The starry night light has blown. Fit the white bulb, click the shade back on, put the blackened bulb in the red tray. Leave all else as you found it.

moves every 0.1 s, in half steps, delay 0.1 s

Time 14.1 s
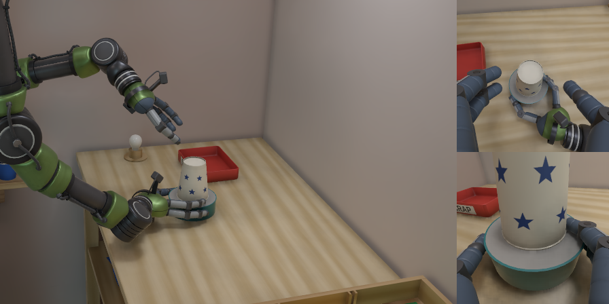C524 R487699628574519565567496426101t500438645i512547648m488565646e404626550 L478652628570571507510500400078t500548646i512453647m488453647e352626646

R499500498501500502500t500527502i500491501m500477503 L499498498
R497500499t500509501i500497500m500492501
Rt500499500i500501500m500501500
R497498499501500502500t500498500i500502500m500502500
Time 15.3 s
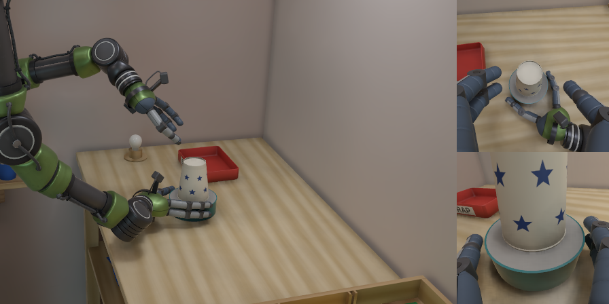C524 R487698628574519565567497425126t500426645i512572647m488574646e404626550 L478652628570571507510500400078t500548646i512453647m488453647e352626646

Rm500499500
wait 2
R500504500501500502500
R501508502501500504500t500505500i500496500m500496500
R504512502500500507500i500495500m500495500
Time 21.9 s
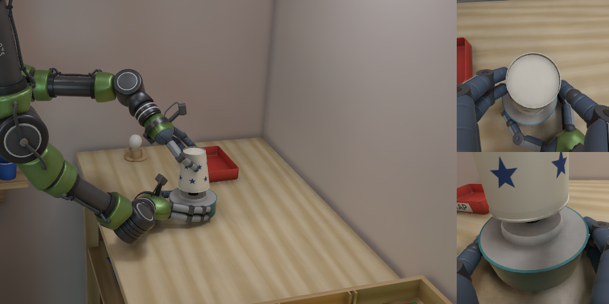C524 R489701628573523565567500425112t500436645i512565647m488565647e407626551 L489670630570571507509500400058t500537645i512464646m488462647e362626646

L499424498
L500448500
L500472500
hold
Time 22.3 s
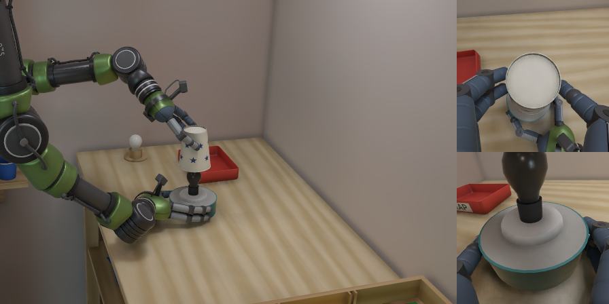C524 R489701628573523565567500425112t500436645i512565647m488565647e407626551 L489657630570571507509500400058t500537645i512464646m488462647e363626646

hold
L497498499
hold
Lt500498500
hold
L501498497
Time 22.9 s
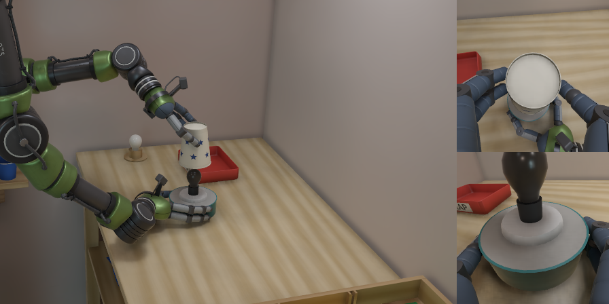C524 R489701628573523565567500425112t500436645i512565647m488565647e407626551 L489655630570571507510500400058t500537645i512463646m488462647e363626646

L505500485500502500500
L514502467500504500500
L527506436500508500500i500501500m500502500
L540510409500512500500
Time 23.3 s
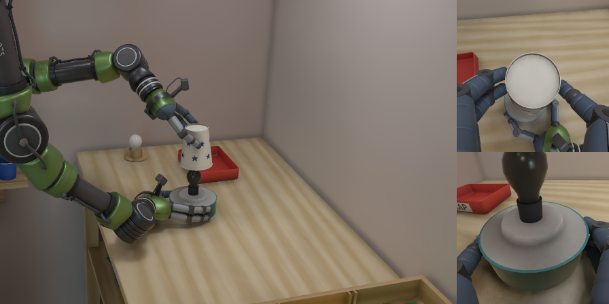C524 R488701628573523565567500425112t500436645i512565647m488565647e407626551 L491656627570571506508500400058t500537645i512463646m488461647e364625646

L550520390500514500500
L552530382500514500500
L550546383500514500500
L549560389500516500500
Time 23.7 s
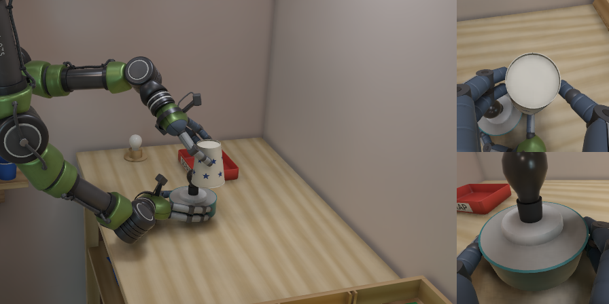C524 R489701628573523565567500425112t500436645i512565647m488565647e407626551 L499660609570571501501500400057t500537645i512463646m488462647e374623642

L543578402499516498500
L534594417499516498500m500502500
L524604441499514498500
L514602460500512500500i500502500
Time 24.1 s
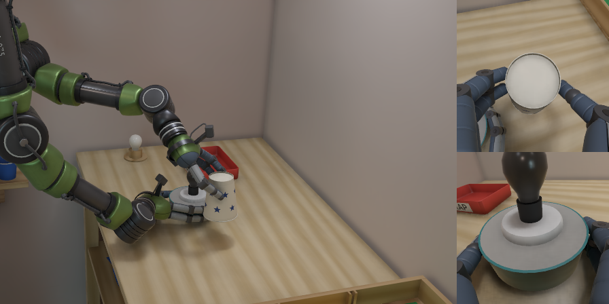C524 R489701628573523565567500425112t500436645i512565647m488565647e407626551 L507673592570571494492500400057t500537645i512463646m488462647e386619637

L507584481500508500500
L502560492
L499534498m500502500
L497516499500502500500t500503500i500497500m500498500
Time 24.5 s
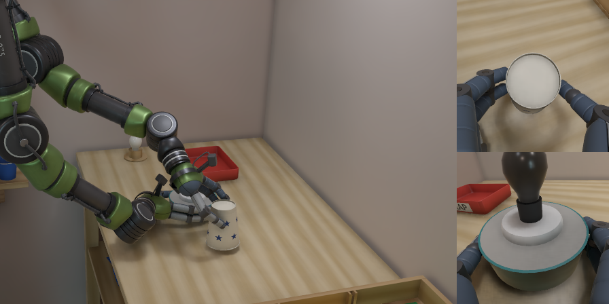C524 R489701628573523565567500425112t500436645i512565647m488565647e407626551 L509687588570571491488500401057t500537645i512464646m488462647e395614633

Lt500509501i500491500m500493500
Lt500511501i500490500m500491500
Lt500507500i500493500m500494500
Lt500502500m500498500
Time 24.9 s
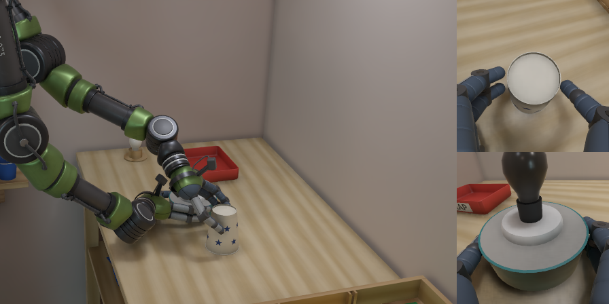C524 R489701628573523565567500425112t500436645i512565647m488565647e407626551 L509688588570571491487500401073t500546646i512456646m488455647e396613633

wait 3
L494490502
L487478502
L476460504506506498500
L467444505516516495500t500496500i500504500m500504500
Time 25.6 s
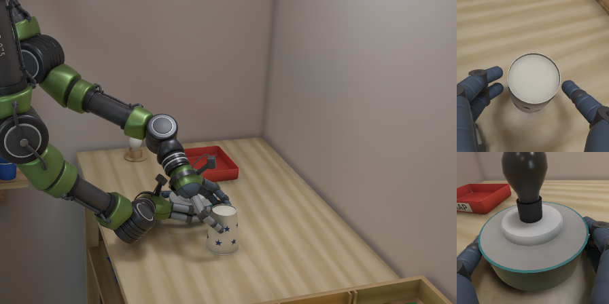C524 R489701628573523565567500425112t500436645i512565647m488565647e407626551 L508687589570571491487500401074t500546646i512455646m488455647e394614633

L466438510536536489500t500489500i500512500m500512500
L471440514556558482500t500489500
L477450523574578478500t500494499i500505500m500505499
L482458531583592476500t500498500i500502500m500502500
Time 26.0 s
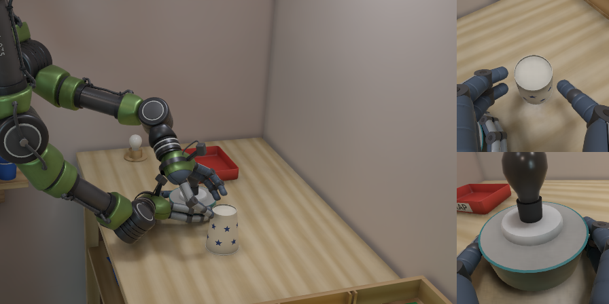C524 R489701628573523565567500425112t500436645i512565647m488565647e407626551 L503677590572568490470518406058t500538646i512463646m488463647e387618636

L485466539586602477500t500493498i500505499m500505499
L488470544586606477500t500484497i500512498m500512498
L487476549582610479500t500497500i500502500m500502500
L487480549579614481500t500504501i500498501
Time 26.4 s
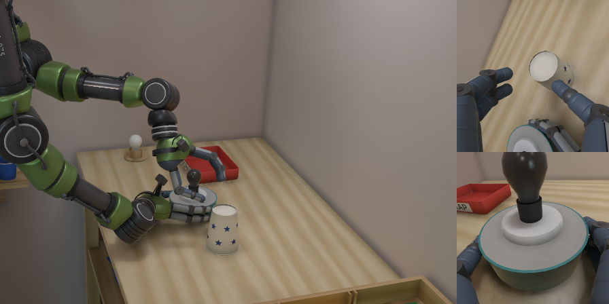C524 R489701628573523565567500425112t500436645i512565647m488565647e407626551 L501671595574565481435561454044t500530644i512469646m488469646e388618636

L488482551574618485500
L489486553571620487500t500505501
L490490554567622489500
L490492554564622491500
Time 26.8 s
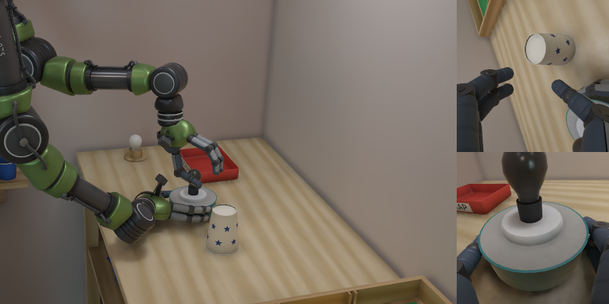C524 R489701628573523565567500425112t500436645i512565647m488565647e407626551 L498668605559571461441570540049t500534645i512468647m488468646e392616638

L492494553559626495500
L491496552555628497500
L493498550549630499500
L491500552546630501500
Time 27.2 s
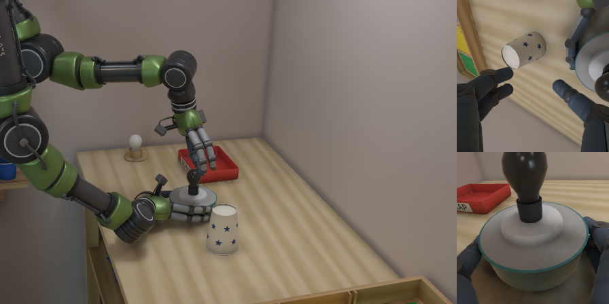C524 R489701628573523565567500425112t500436645i512565647m488565647e407626551 L497667612534582454485553584050t500534646i512467647m488468646e396614638

L493502550541632504500
L493504550538634506500
L494508549533636507500
L493510548528634510500
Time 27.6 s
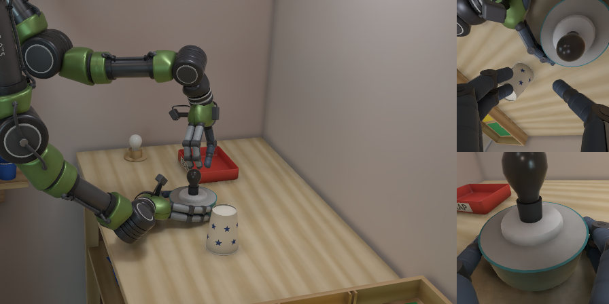C524 R489701628573523565567500425112t500436645i512565647m488565647e407626551 L495668621499593464551532580050t500534646i512467647m488468646e401611639

L493514540524624511500
L495514532518608510500
L495512522512578507500
L497508514506548506500
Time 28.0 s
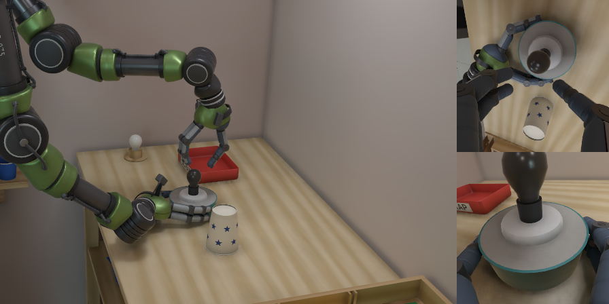C524 R489701628573523565567500425112t500436645i512565647m488565647e407626551 L493670628474596488591528530050t500534646i512467647m488468646e406608640

L497504507502524503500
hold
hold
hold
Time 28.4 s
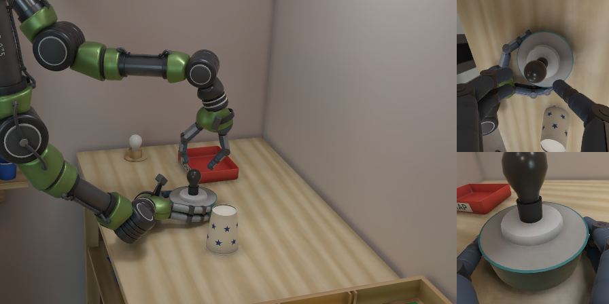C524 R489701628573523565567500425112t500436645i512565647m488565647e407626551 L493672630470595497595530510050t500534646i512467647m488468646e407607640

hold
L496512501
L494524499t500496500i500504500m500504500
L492542498t500495500i500505500m500505500
Rt500538501i500471503m500473502 L490550499t500495500i500505500
